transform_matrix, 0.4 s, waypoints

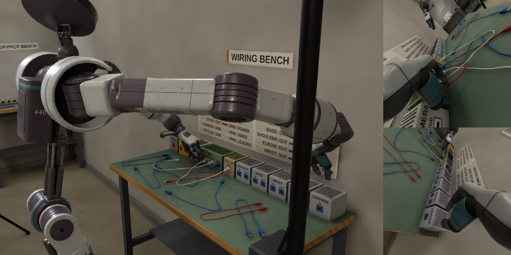R 762 -583 207, 37 -10 -92, 27 96 0, 14, tips 21 34 153, 23 83 155, 8 54 93. L 753 188 46, 29 -20 -94, -7 97 -23, 0, tips 24 -44 133, 27 -71 135, 9 -56 79. Base. Camera -370 -1276 739, 58 77 -27, 80 -60 -2
right matrix: -0.889 0.270 0.369 0.762 0.249 0.963 -0.105 -0.583 -0.384 -0.002 -0.923 0.207; gripper: 0.014; thumb: 0.021 0.034 0.153; index: 0.023 0.083 0.155; middle: 0.008 0.054 0.093
left matrix: -0.956 -0.070 0.286 0.753 -0.132 0.970 -0.202 0.188 -0.263 -0.231 -0.937 0.046; gripper: 0.000; thumb: 0.024 -0.044 0.133; index: 0.027 -0.071 0.135; middle: 0.009 -0.056 0.079
base: 0.000 0.000 0.000

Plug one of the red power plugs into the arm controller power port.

right matrix: -0.887 0.270 0.375 0.763 0.250 0.963 -0.102 -0.583 -0.389 0.003 -0.921 0.206; gripper: 0.013; thumb: 0.022 0.034 0.153; index: 0.023 0.082 0.155; middle: 0.008 0.054 0.092
left matrix: -0.955 -0.072 0.288 0.763 -0.133 0.971 -0.199 0.188 -0.265 -0.229 -0.937 0.036; thumb: 0.025 -0.052 0.130; index: 0.029 -0.062 0.130
base: 0.000 -0.001 -0.001
